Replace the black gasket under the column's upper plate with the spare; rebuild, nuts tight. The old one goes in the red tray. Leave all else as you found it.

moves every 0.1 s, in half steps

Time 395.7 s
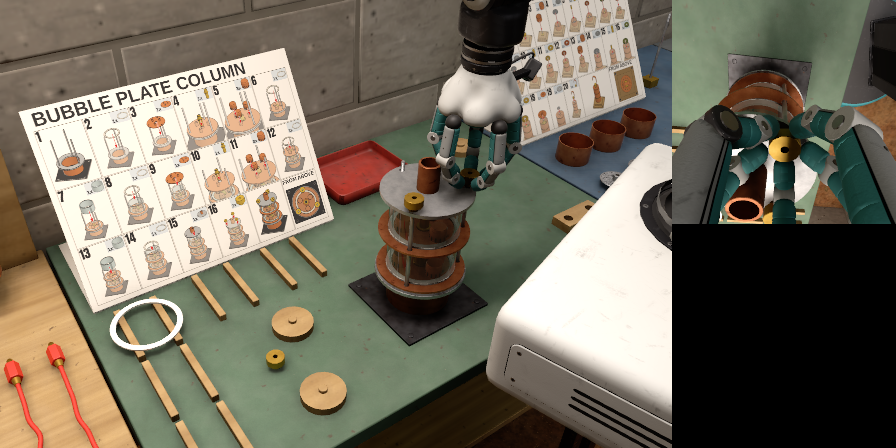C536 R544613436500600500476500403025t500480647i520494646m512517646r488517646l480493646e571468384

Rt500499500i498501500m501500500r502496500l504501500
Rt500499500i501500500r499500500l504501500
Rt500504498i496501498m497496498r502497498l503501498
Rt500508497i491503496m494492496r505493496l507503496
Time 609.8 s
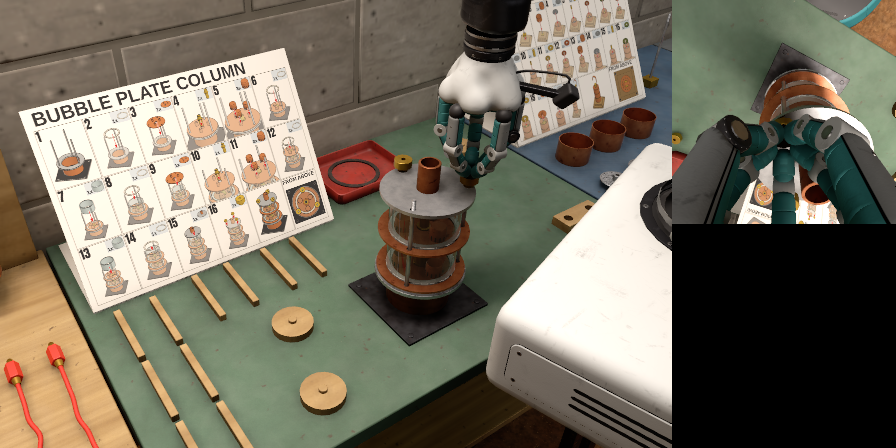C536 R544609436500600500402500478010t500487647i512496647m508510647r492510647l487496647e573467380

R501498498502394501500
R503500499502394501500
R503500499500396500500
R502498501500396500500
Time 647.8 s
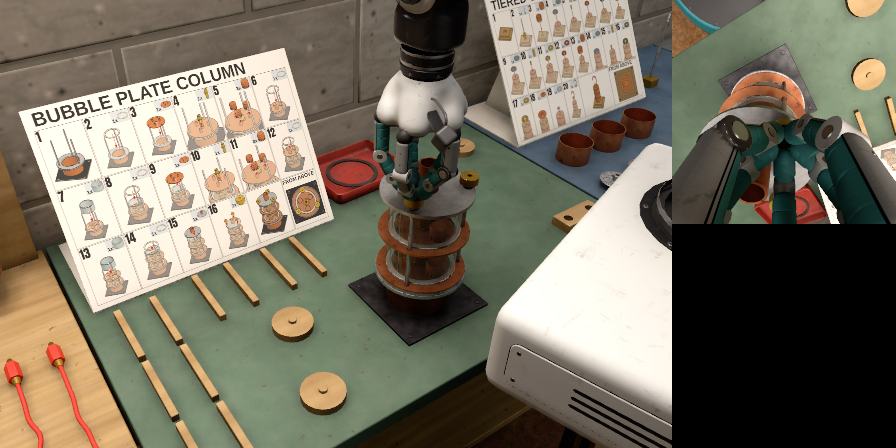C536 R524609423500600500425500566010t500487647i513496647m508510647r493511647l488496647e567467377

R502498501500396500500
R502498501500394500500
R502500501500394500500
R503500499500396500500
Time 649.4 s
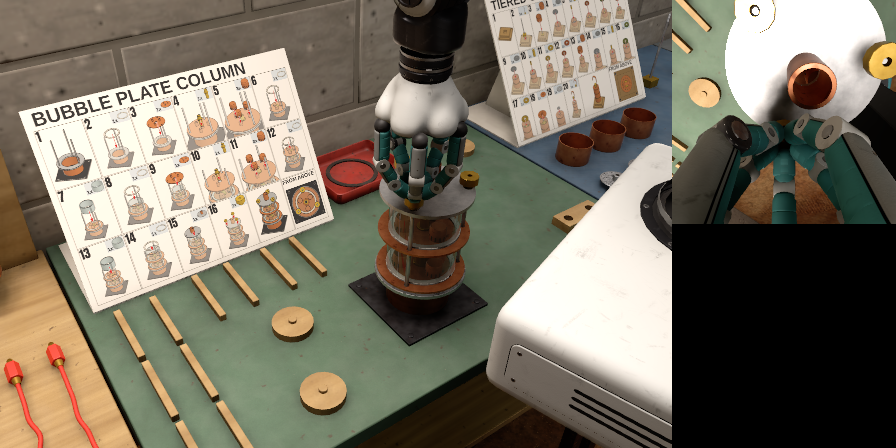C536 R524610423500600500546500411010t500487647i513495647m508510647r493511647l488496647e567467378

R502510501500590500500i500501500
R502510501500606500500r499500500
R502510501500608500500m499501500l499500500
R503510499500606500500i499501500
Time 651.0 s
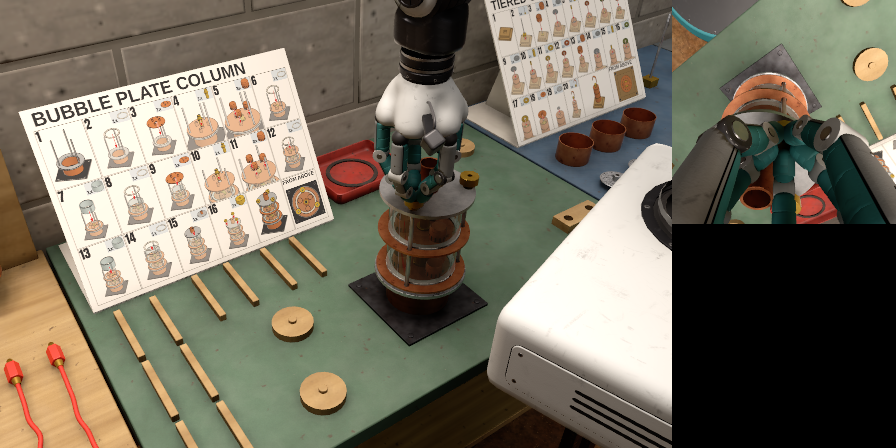C536 R524610423500600500441500581010t500487647i512496647m507511647r492511647l488496647e567467378

R502510501500608500500
R503510499500606500500
R503510499498606499500
R503510499498608499500
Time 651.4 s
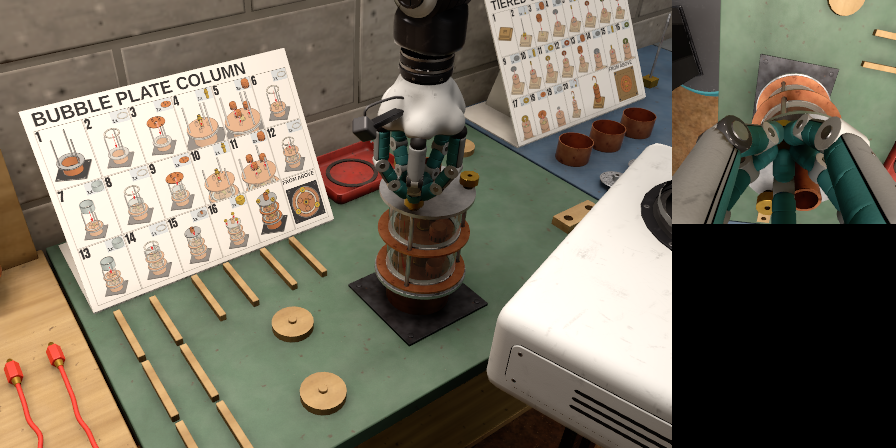C536 R524610423500600501516499599010t500487647i512496646m507511646r492510647l488496646e567467378

R503510499500608500500
R503510499500608500500
R503510499500608500500i502502500
R503510499500608500500l501500501
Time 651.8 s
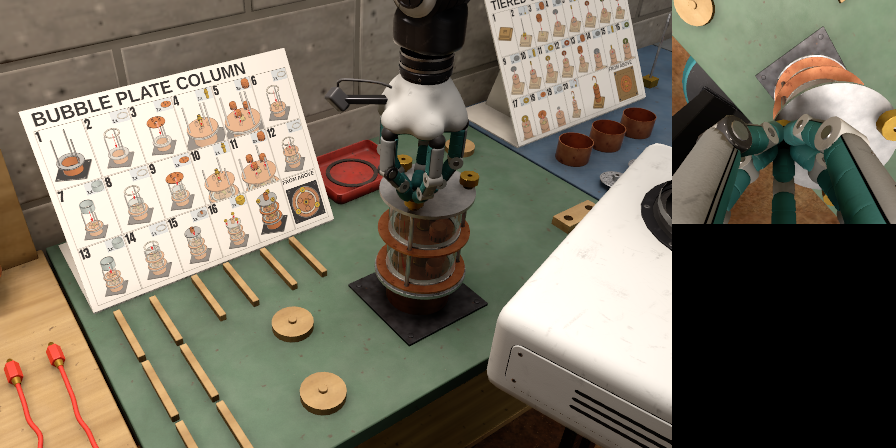C536 R524610423500600500587500549010t500487647i512496646m507510646r492510647l488496646e567467378

R503510499500606500500r500499501
R502510501500606500500i501502501r500500501
R502510501500608500500i499500500
R502512501500606500500r499500500
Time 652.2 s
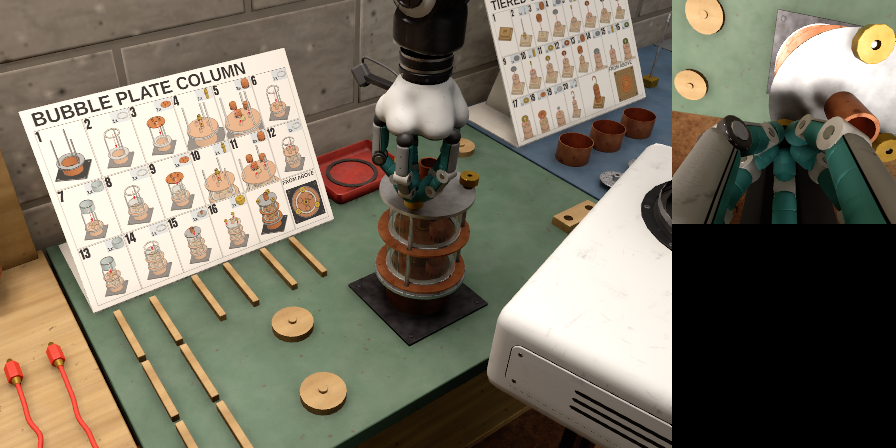C536 R524610423500600500596500472010t500487647i513497647m508511647r494510647l489496647e567467378

R502512501500572500500i499499500l499500500
R502512501500530500500r498500500
Rm500499500
Ri499499500
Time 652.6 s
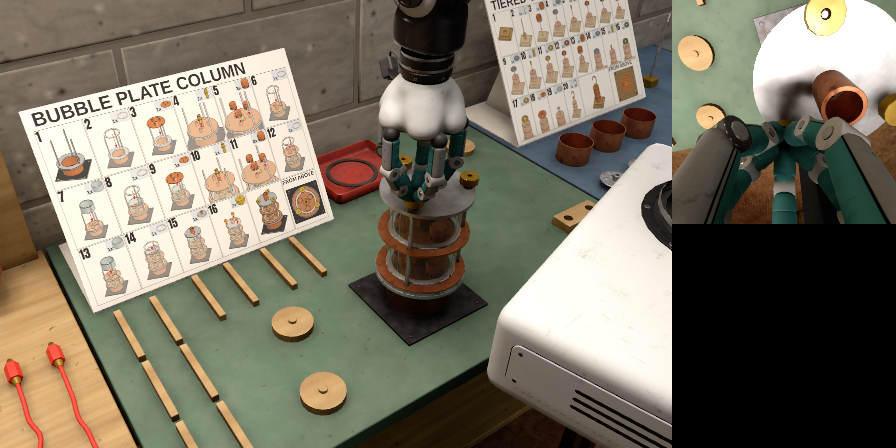C536 R524610423500600500583500444010t500487647i512497646m507511646r493510646l488496646e567467378

hold
R502504501l499499501
R502496501500498500500
R502494501500466500500i500499500
R503494499500424500500
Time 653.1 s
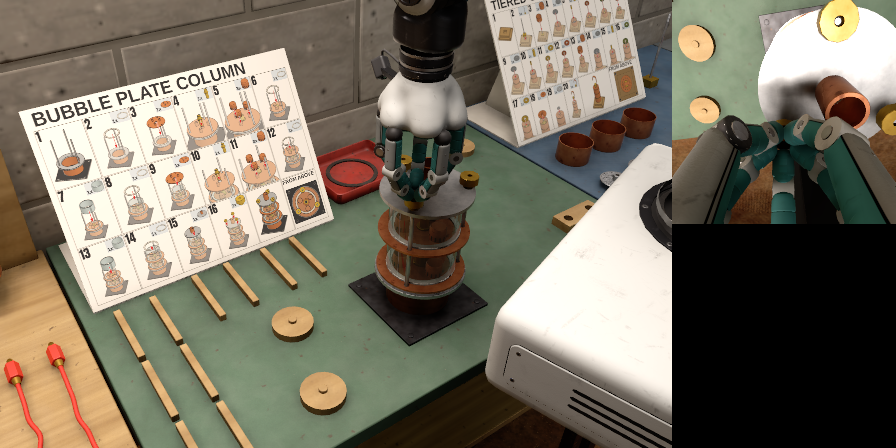C536 R524610423500600500592500460010t500487647i512496647m508510647r492510647l487496647e567467377

R503496499500402500500r501500500l501500500
R503500499500396500500l501500499
R502500501499394502500
R502500501499396502500
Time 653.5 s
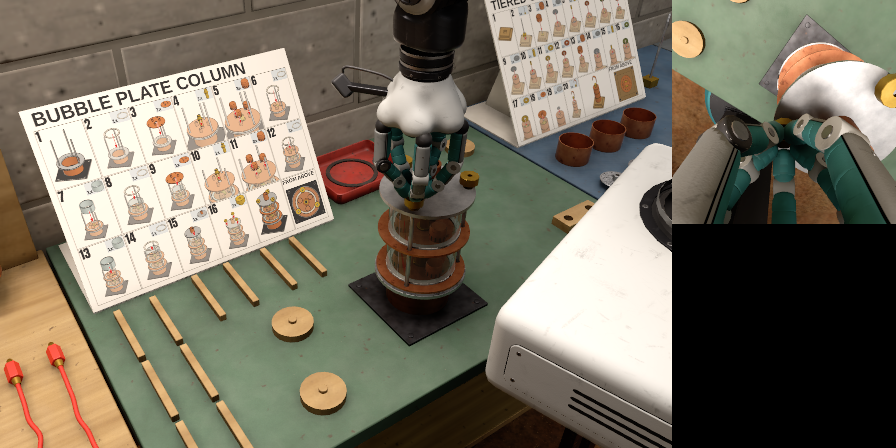C536 R524610423500600500593500537010t500487647i512496647m508510647r492510647l488496647e567467377

R502498501500396500500
R503498499500396500500
R503500499500396500500
R503500499500396500500
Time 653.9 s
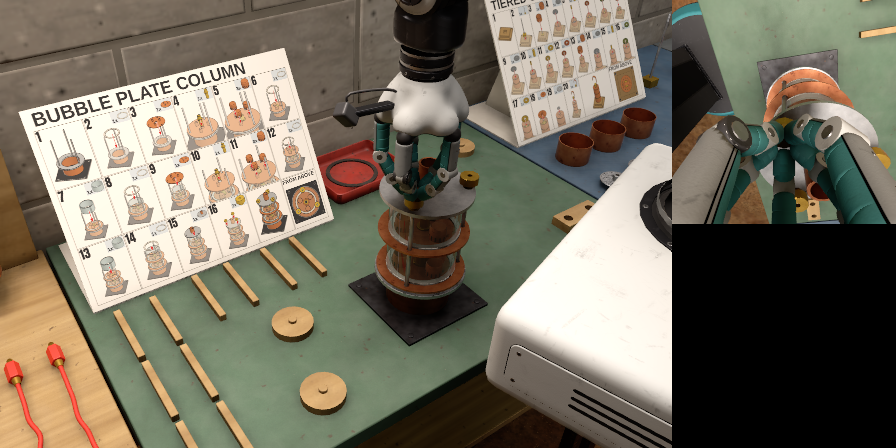C536 R524609423500600500548500587010t500487647i512496647m508510647r492510647l488496647e567467377

R502500501500394500500
R502498501500394500500
R502498501498396499500
R503500499498396499500
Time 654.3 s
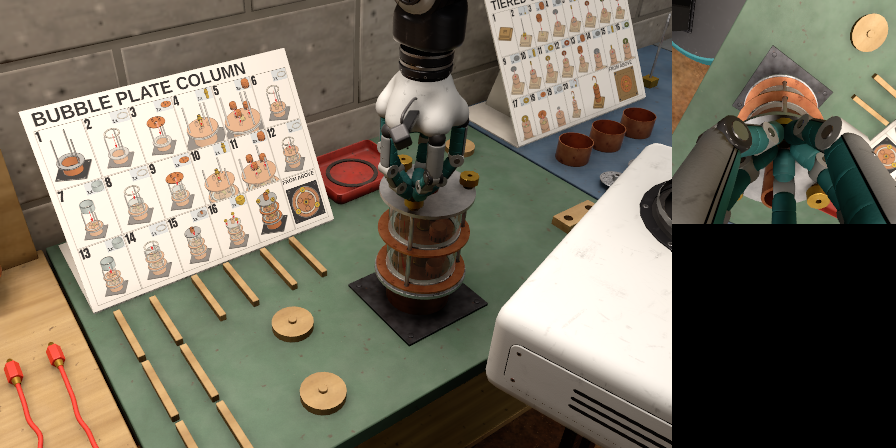C536 R524609423501600500462500592010t500487647i512496647m508510647r492510647l488496647e567467377

R502500501499396502500
R502500501499396502500
R503498499500396500500
R503498499500394500500
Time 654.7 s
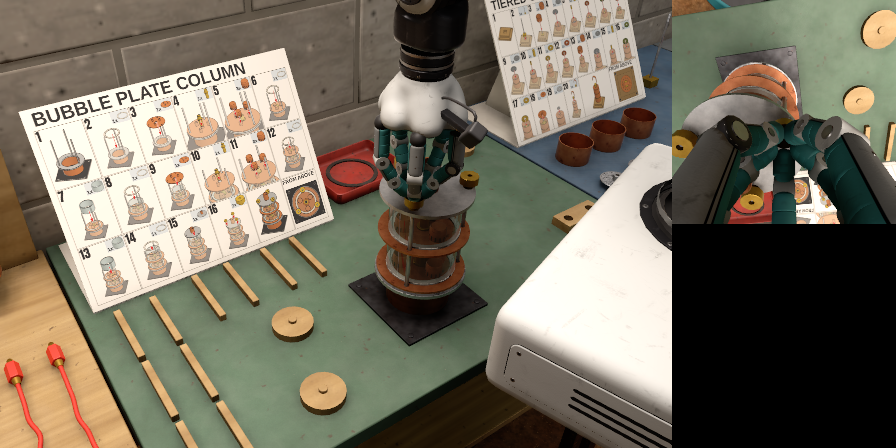C536 R524609423500600500407500538010t500487647i512496647m508510647r492510647l488496647e567467377

R503500499500394500500
R502500501500396500500
R502500501500396500500
R502498501500396500500
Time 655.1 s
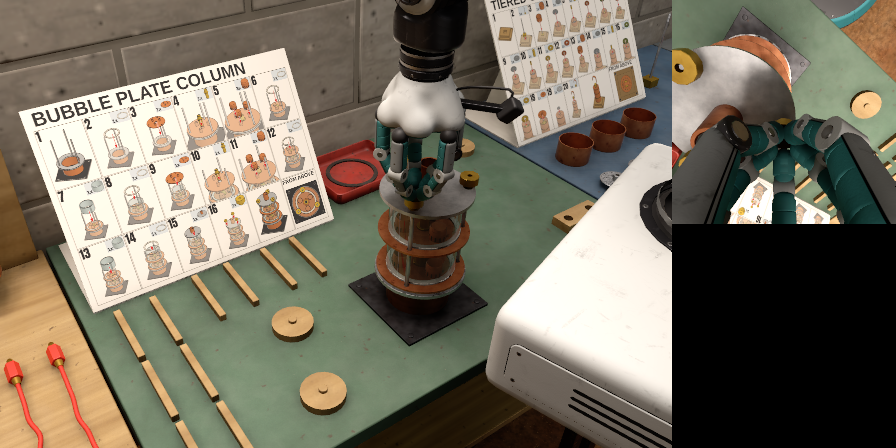C536 R524610423500600500405500470010t500487647i512496647m508510647r492510647l488496647e567467377

R503498499500396500500
R503498499500396500500
R503500499500396500500
R502500501500394500500
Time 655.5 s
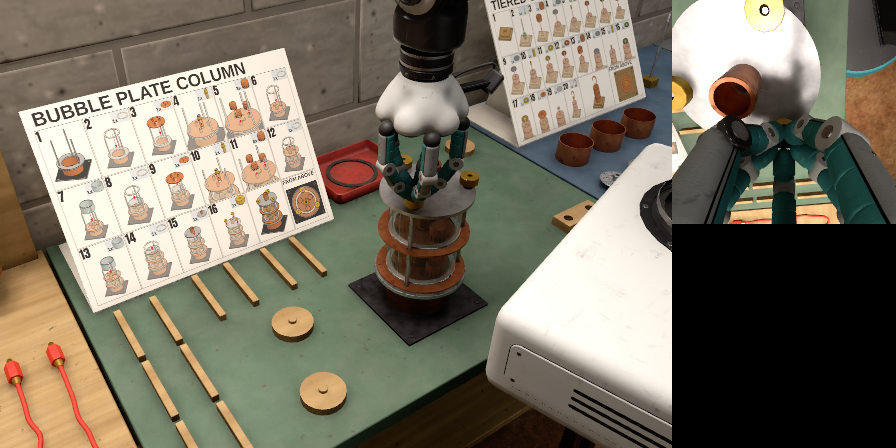C536 R524610423500600500463500407010t500487647i512496647m508510647r492510647l488496647e567467377

R502500501500394500500
R502498501499396502500
R503498499499396502500
R503502499500416500500
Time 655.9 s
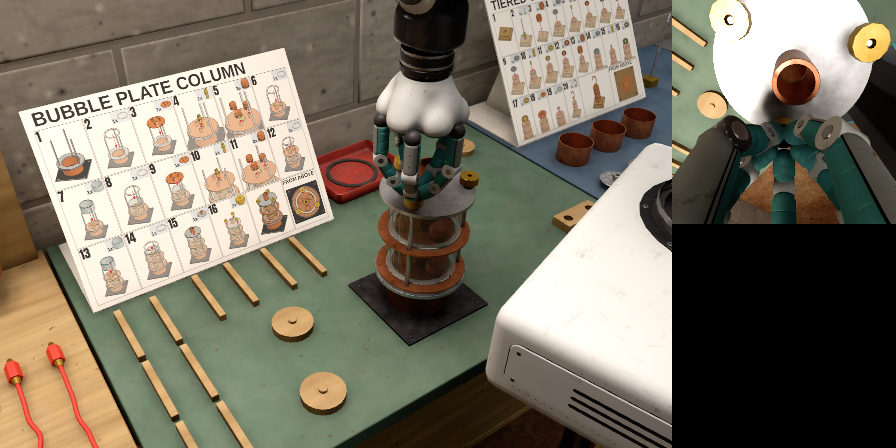C536 R524610423500600500539500408010t500487647i512496647m508510647r492510647l488496647e567467377

R503512499500456500500
R502514501500508500500
R502510501500562500500
R502510501500594500500i500501500m500501500
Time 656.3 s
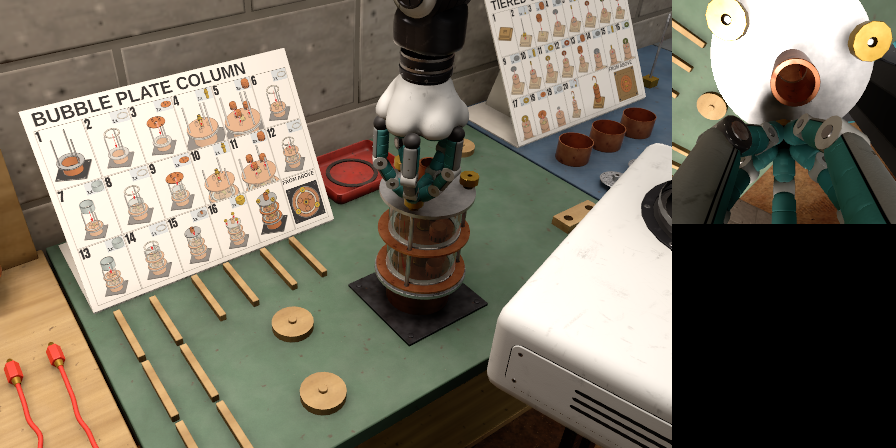C536 R524610423500600500522500402009t500487647i512495646m508510646r493510646l488496646e567467378

R502510501500606500500
R502510501500608500500m499501500r499500500
R502510501500608500500l500500501
R503510499500608500500
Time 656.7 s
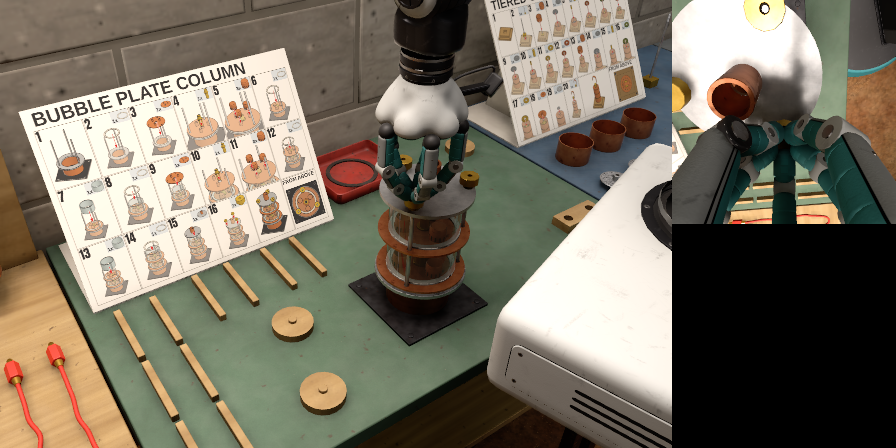C536 R524610423500600500446500416010t500487647i512496646m508510646r493510646l488496646e567467378

R503510499500606500500i500501501r499500501
R503510499500606500500m499501501
R503510499498608499500
R502510501498608499500
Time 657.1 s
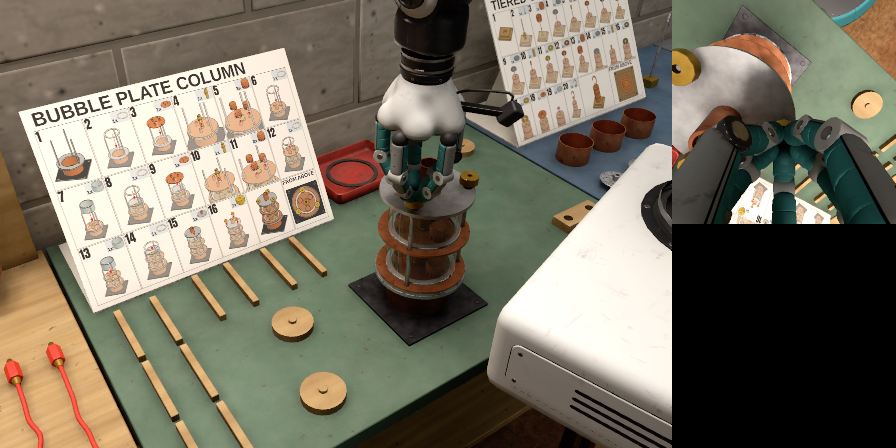C536 R524610423500600500402500480010t500487647i512496647m508510647r493510647l488496647e567467378

R502512501498608499500
R503512499500608500500
R503512499500608500500r499500500
R503512499500606500500
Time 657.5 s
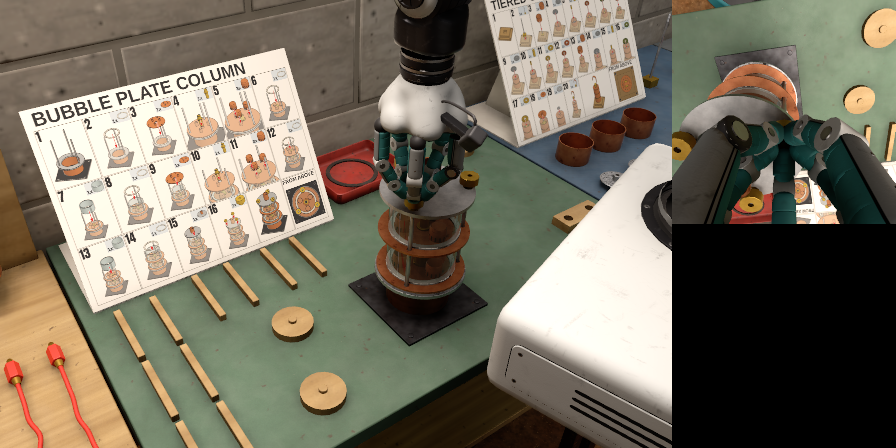C536 R524610423500600501417499556010t500487647i512496647m507510647r493510647l488496647e567467378

R502512501498606499500
R502512501498608499500
R503512499500608500500i501501500m500501500
R503512499500608500500
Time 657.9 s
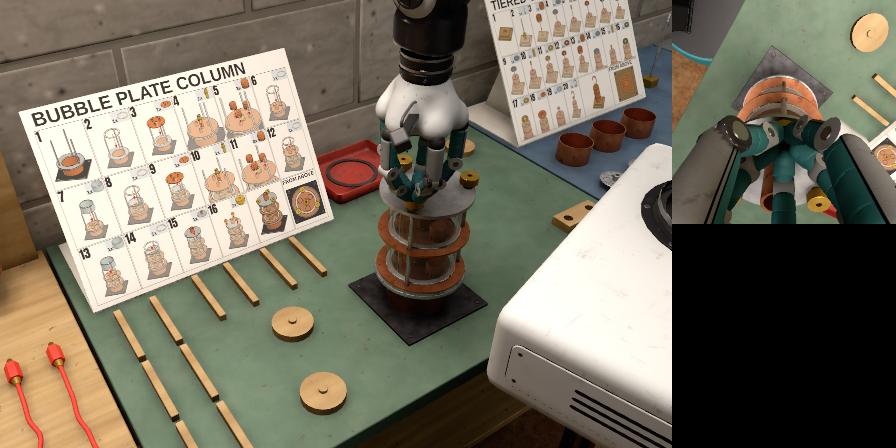C536 R524610423500600500471500596010t500487647i512496647m507510647r492510647l488496647e567467378

R503512499500608500500l500499500
R502510501500606500500r500499500
R502510501500606500500r500500501
R503510499500608500500r500500501
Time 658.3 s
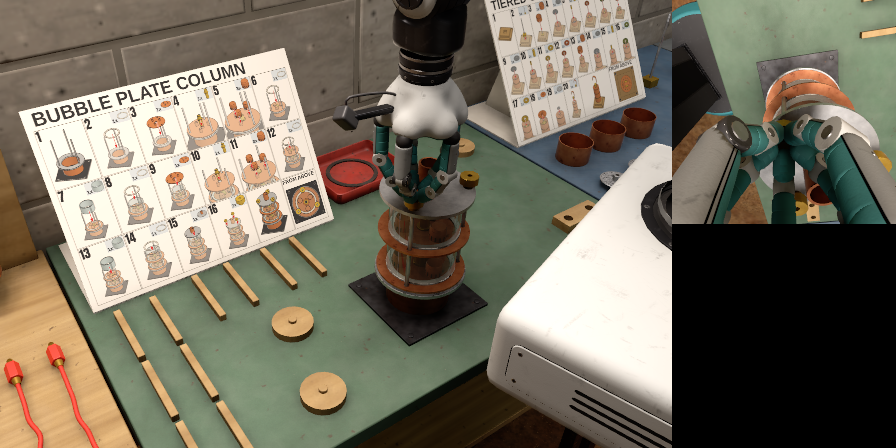C536 R524610423500600500557499582010t500487647i512496646m508510646r492510647l488496646e566467378

R503510499500608500500r500500501
R503510499500608500500r500501500
R502510501499608502500m500500501
R502510501499606502500m500500501
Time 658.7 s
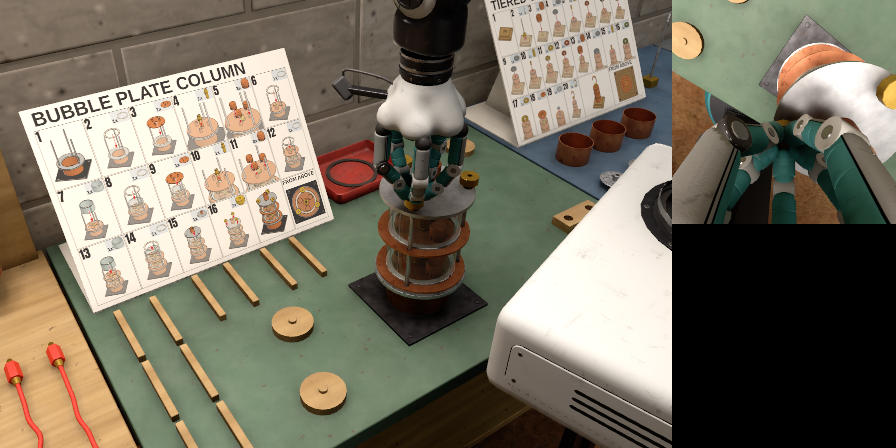C536 R524611423500600500596500527010t500487647i512496646m507510646r492510646l488496646e566467378

R503510499500606500500i501501501m500500501
R501510498500608500500
R501510498500600500500m500501500
R503510499500564500500
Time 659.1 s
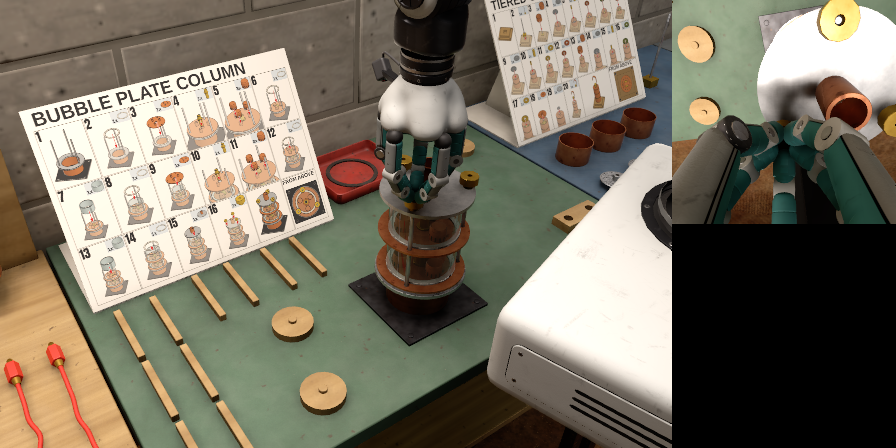C536 R524611423500600500585500448010t500487647i512496647m507510646r493511646l488496646e567467378

hold
Rr500499500
Rl500498501
hold
R502502501
R502494501498496499500i501500500
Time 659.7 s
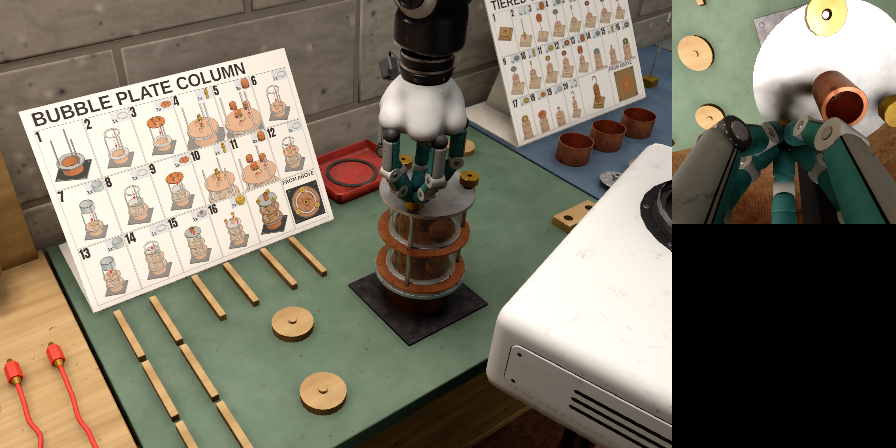C536 R524610423500600500583500444010t500487647i512496647m508511647r492511647l488496647e567467378

R502494501500458500500
R503496499500418500500l500500499
R503498499500400500500
R502498501500396500500i499500500
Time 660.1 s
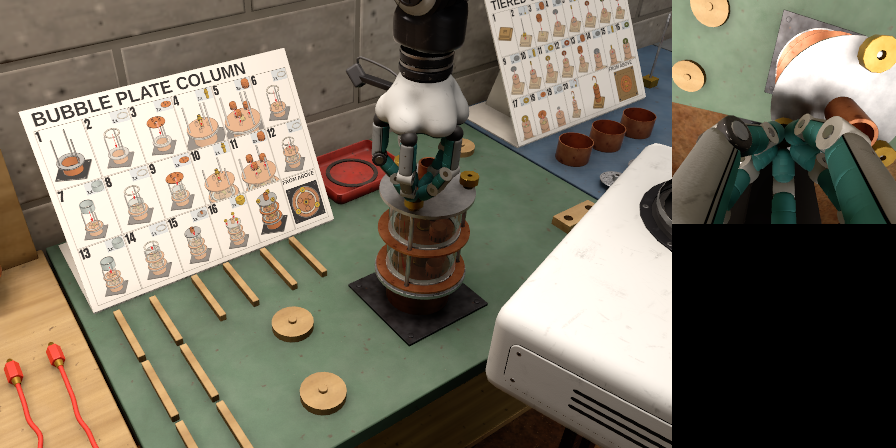C536 R524610423500600500600500502010t500487647i513496647m508511647r492510647l488496646e567467377

R502500501500396500500
R503500499500396500500l500501500
R503500499500396500500
R502498501498396499500
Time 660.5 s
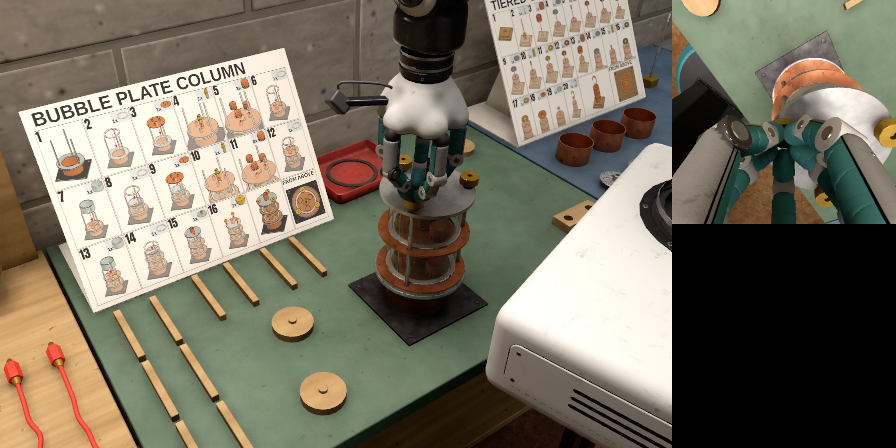C536 R524610423500600501569499572010t500487647i512496647m507511647r492510647l487496646e567467377

R502498501498394499500
R502500501499394502500
R503500499499396502500
R503498499500396500500
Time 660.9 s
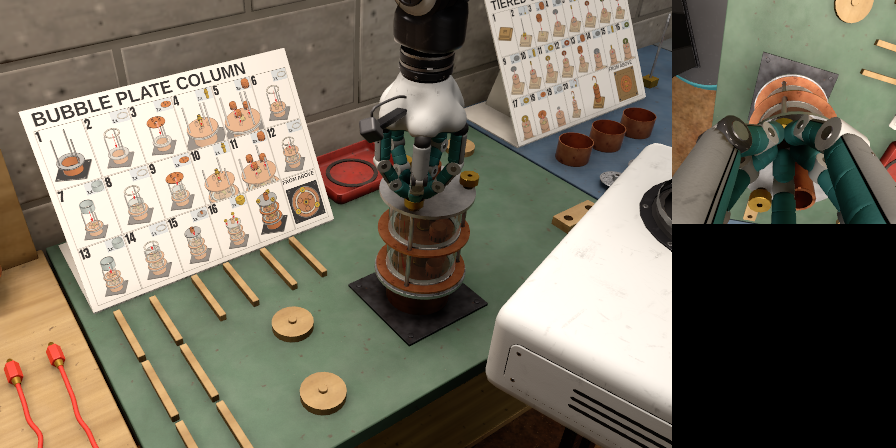C536 R524610423500600500507500600010t500487647i512496647m507511647r492510647l487496647e567467377

R503498499500396500500
R502500501500396500500
R502500501500396500500
R502500501500394500500
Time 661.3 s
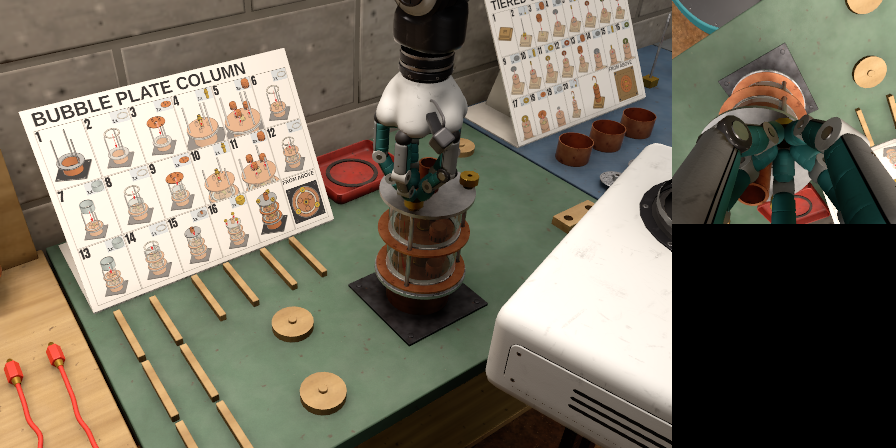C536 R524610423500600500434500575010t500487647i512496647m507511647r492510647l487496647e567467377

R503498499500394500500
R503498499498396499500
R503500499498396499500
R502500501500396500500
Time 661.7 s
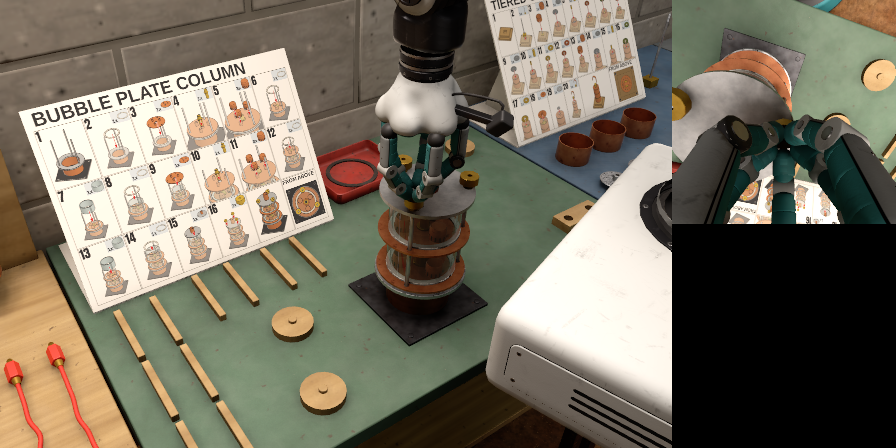C536 R524610423500600500400500505010t500487647i512496647m507511647r492510647l487496647e567467377

R502500501500396500500
R502498501500396500500
R502498501500396500500
R503498499499396502500
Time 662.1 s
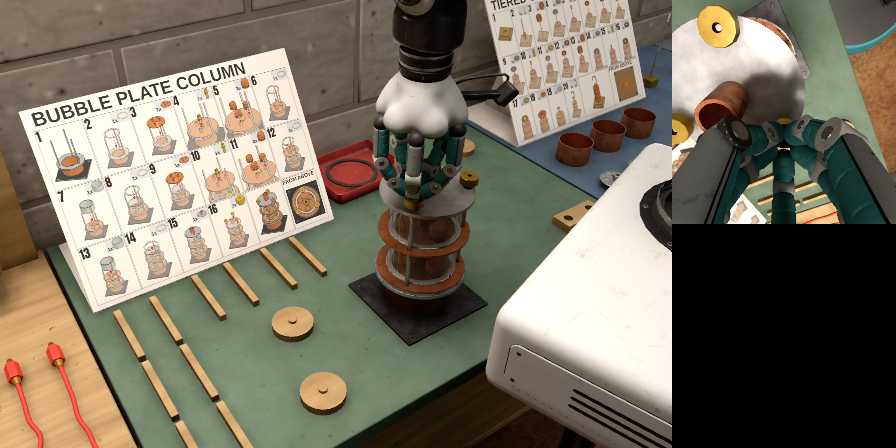C536 R524610423501600500426500433010t500487647i512496647m507511647r492510647l487496647e567467377

R503500499499394502500
R503500499500394500500
R502500501500396500500
R502498501500396500500
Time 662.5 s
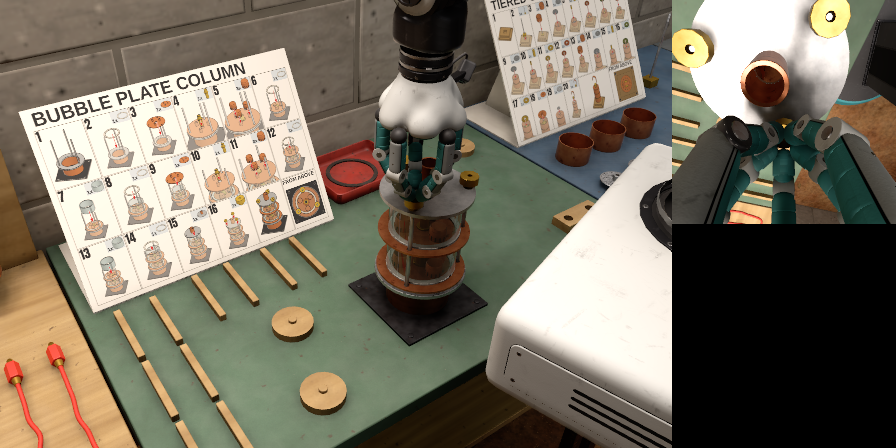C536 R524610423500600500506500400010t500487647i512496647m507511647r492510647l487496647e567467377

R502498501500396500500
R503504499500422500500
R503514499499466502500
R503514499499520502500
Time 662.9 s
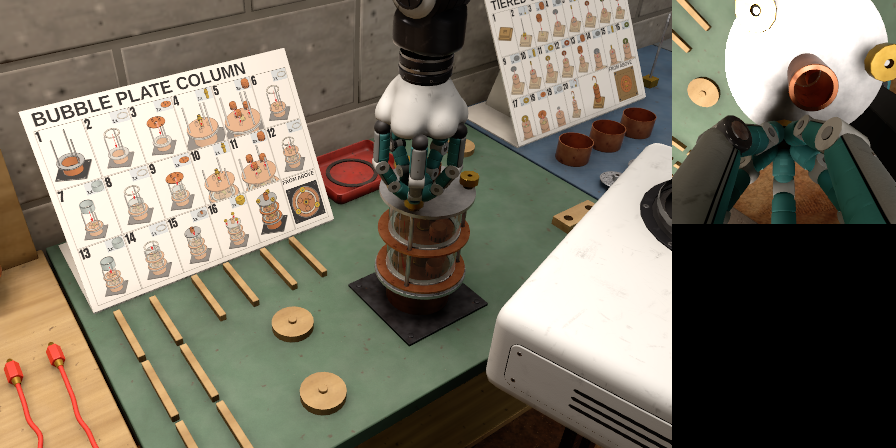C536 R524611423500600500547500412010t500487647i512496646m508511646r492510646l487496646e566467378

R503510499500570500500m500499500
R502510501500598500500l501500500
R502510501500606500500i501500500
R502510501500608500500r500500501
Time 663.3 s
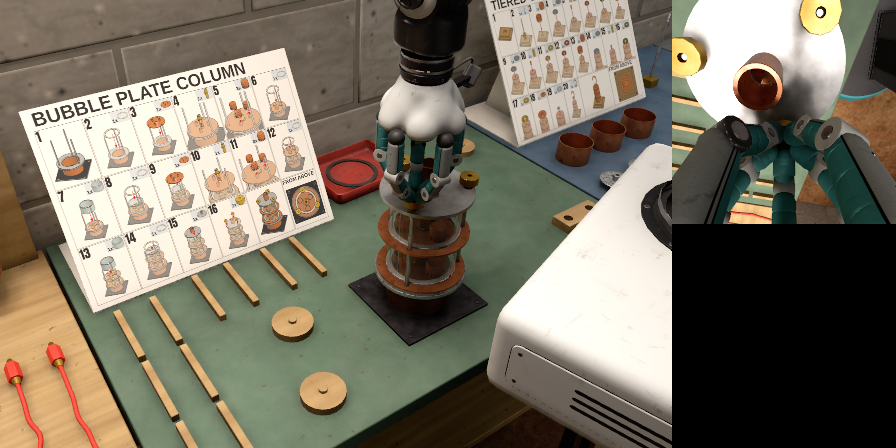C536 R524611423500600500489500401010t500487647i512496646m508511646r493510646l487496646e566467378

R502510501500608500500
R503510499500608500500l501499501
R504510500500608500500i500500501
R504510500498608499500m499500501r499501501
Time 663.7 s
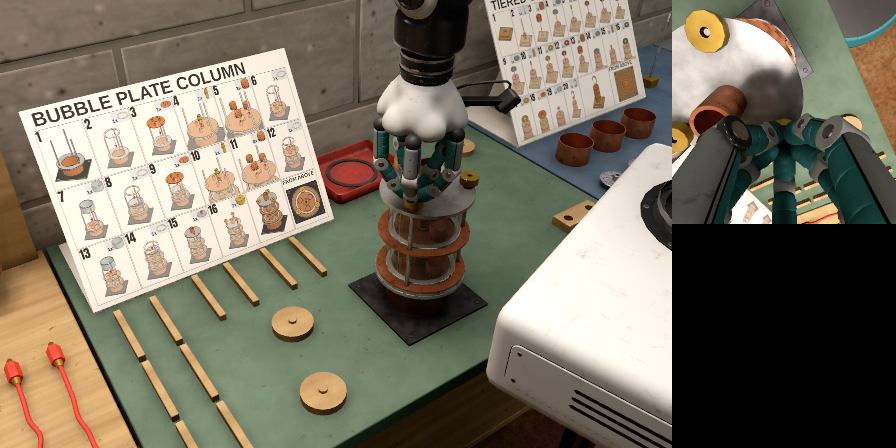C536 R524611423499600501421500439009t500487647i513496646m508510646r493510647l488496647e567467378

R503510499498608499500i500501501
R503512499499606497500r498501500l500499500
R503512499499606497500m499501500r499501500
R503512499500608500500
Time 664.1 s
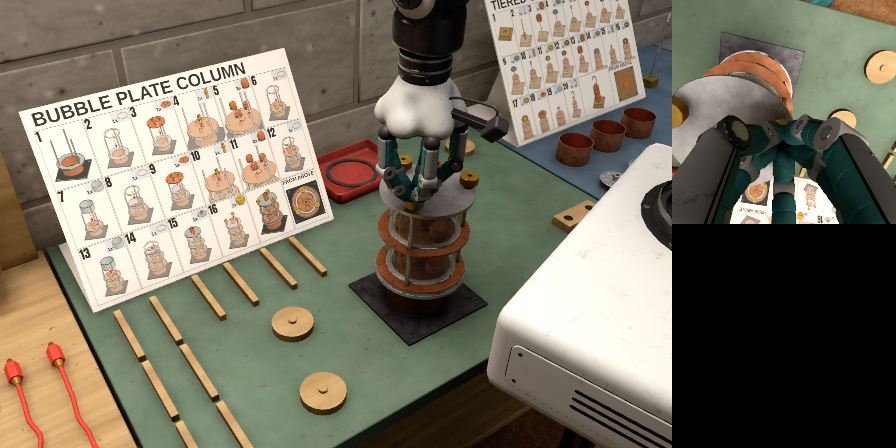C536 R524611423500600500403500523009t500487647i512495647m508510647r492510647l488496647e566467378

R504512500500608500500
R504512500500608500500
R503512499500608500500
R503510499500608500500
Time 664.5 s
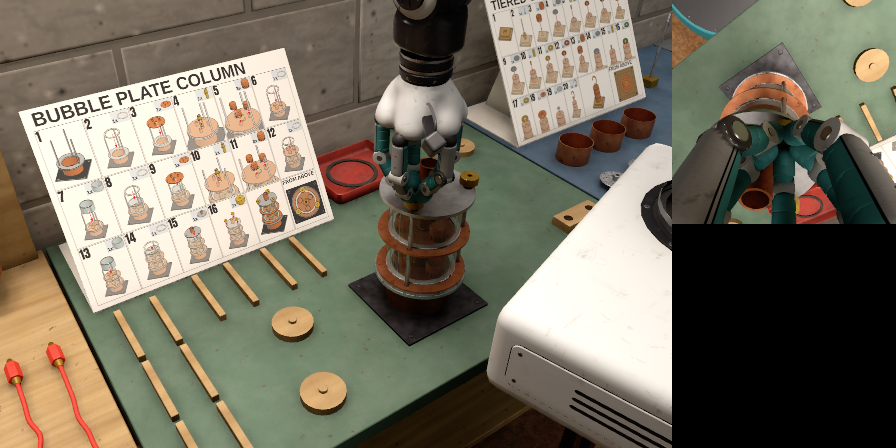C536 R524611423500600501440500580010t500487647i511496647m507510647r492511647l487496647e566467378

R503510499500606500500i502501500
R503512499500606500500
R503510499500608500500
R503510499499608502500
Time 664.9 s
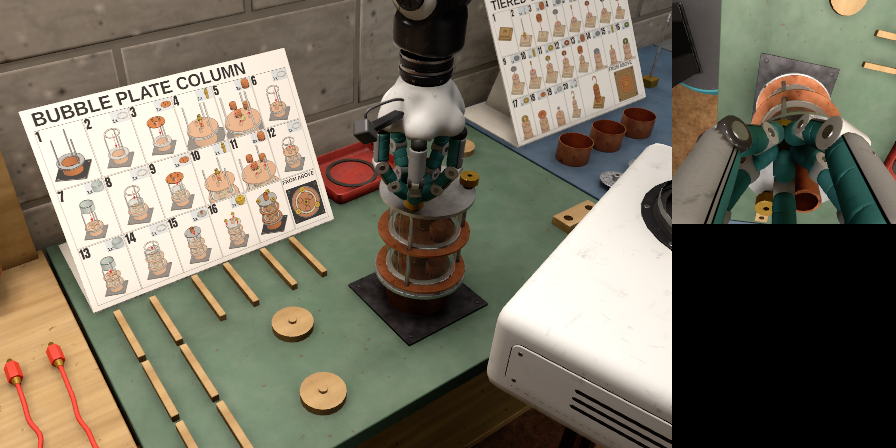C536 R524611423500600501524499597010t500487647i512496646m508510646r492511646l488496646e566467378

R503510499499608502500
R503510499498608499500i500500501m499502500r500499500
R501510498498606499500
R501510498500606500500m499502501
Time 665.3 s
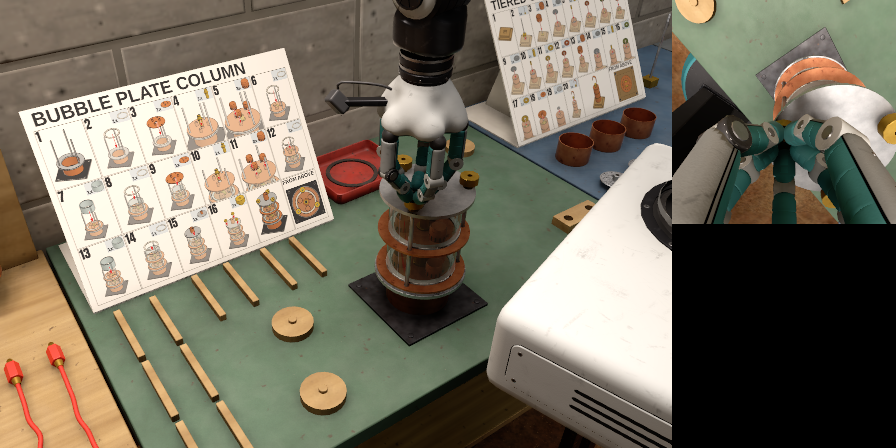C536 R524611423500600500586500551010t500487647i512496646m507511646r492511647l488497646e566467378

R503510499500608500500m500500501
R503510499500608500500
R503510499500608500500
R501510498500608500500
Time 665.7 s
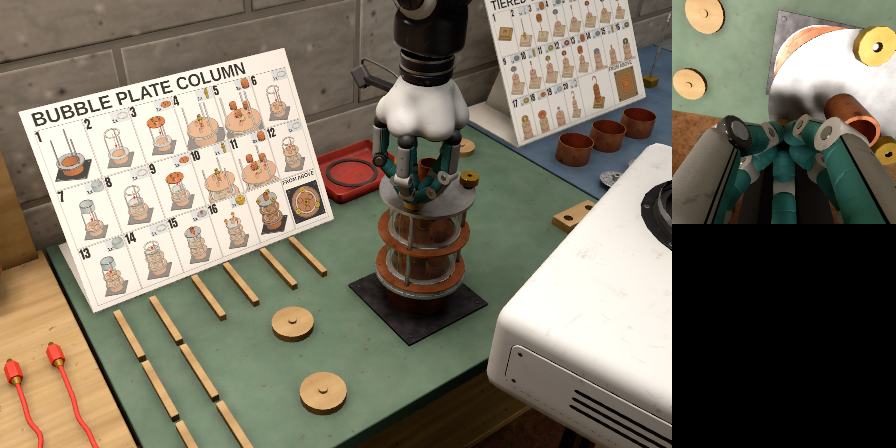C536 R524611423500600500597500474010t500487647i512496647m507510647r493510647l488496647e566467378

R500510500500594500500
R502510501500554500500l501498500
hold
hold
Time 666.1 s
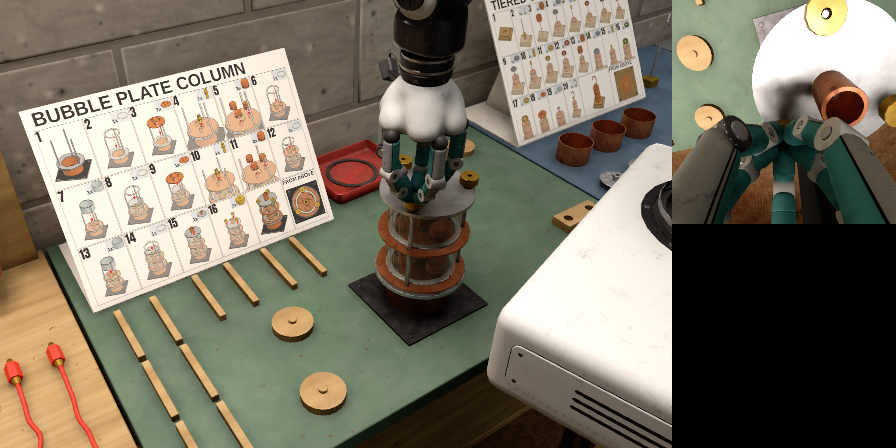C536 R524611423500600500583500444010t500487647i512496647m507510647r492510647l488496647e566467378

R502502501
R500494500500496500500m501501500
R500494500500458500500i501500500l501500500
R503496499500418500500r501500500l500501500
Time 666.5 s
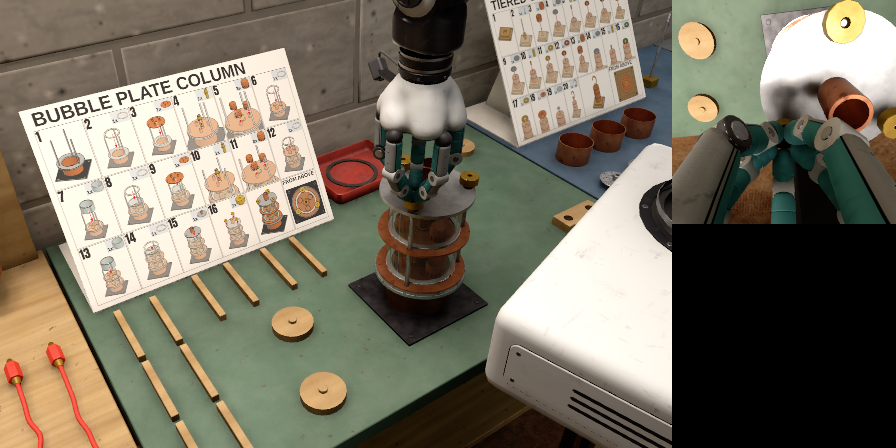C536 R524610423500600500593500464010t500487647i512496647m508511647r492510647l488495647e567467377

R504498500500400500500m500499500
R502498501499396502500
R502500501497396501500
R502500501500396500500
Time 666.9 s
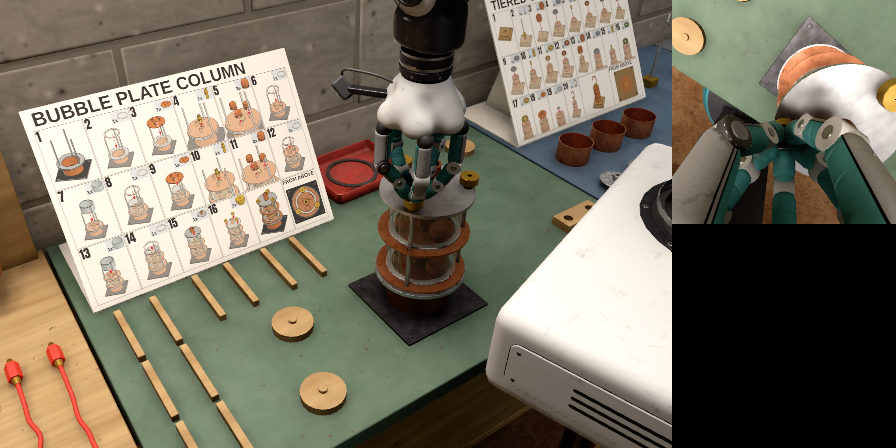C536 R524610423500600500595500531010t500487647i513496647m508511647r493510647l488496647e567467377

R502500501500394500500
R503498499500394500500
R503498499500396500500
R503500499500396500500
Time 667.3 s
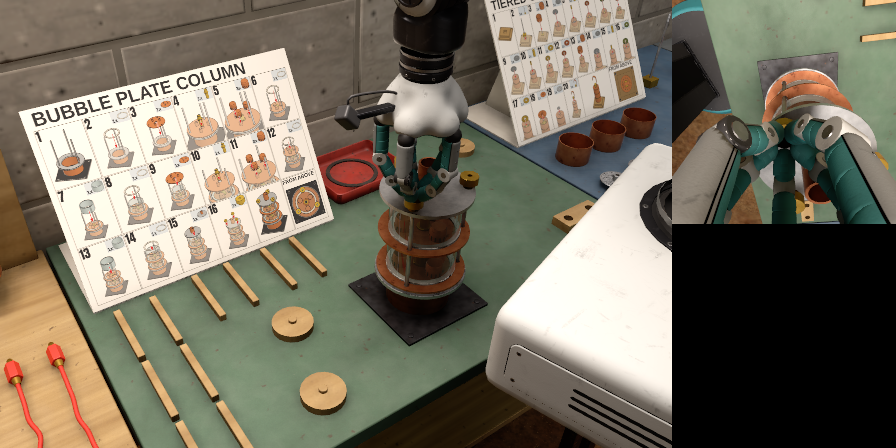C536 R524610423500600500545500590010t500487647i513496647m508511647r493510647l488496647e567467377

R502500501500396500500
R502500501498396499500
R502498501498396499500
R502498501500396500500
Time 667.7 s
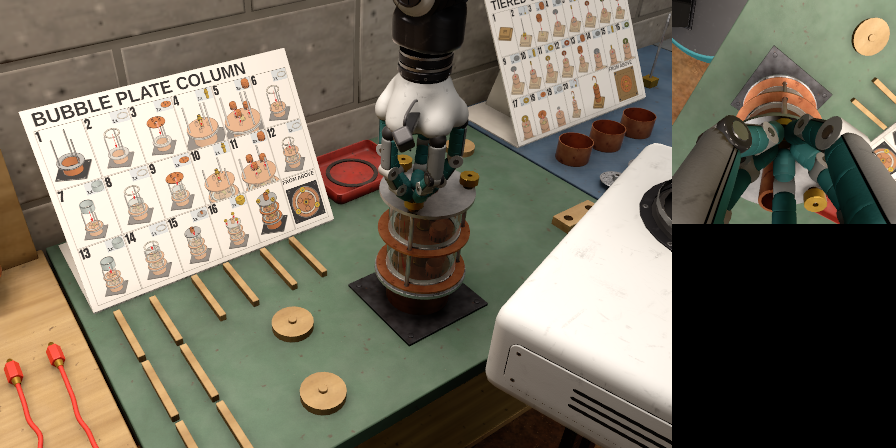C536 R524610423501600500459500591010t500487647i513496647m508511647r493510647l488496647e567467377

R503498499499394502500
R503500499500394500500
R502500501500396500500
R502500501500396500500
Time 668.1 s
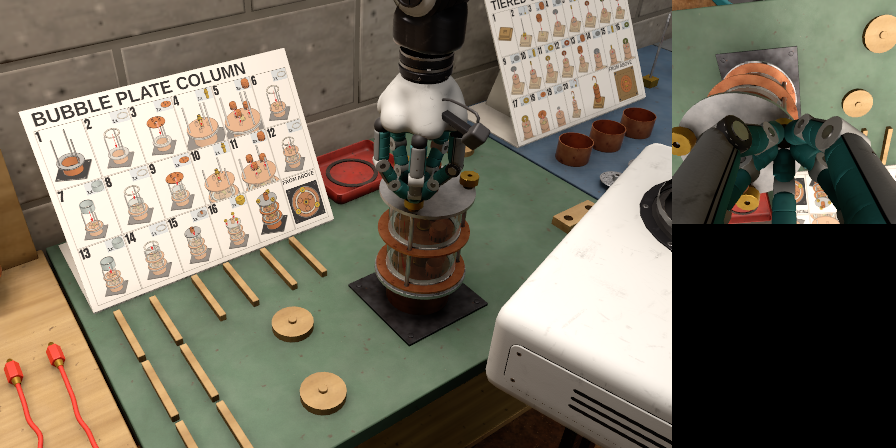C536 R524610423500600500406500534010t500487647i513496647m508511647r493510647l488496647e567467377

R503498499500396500500
R503498499500396500500
R503500499500396500500
R502500501500396500500
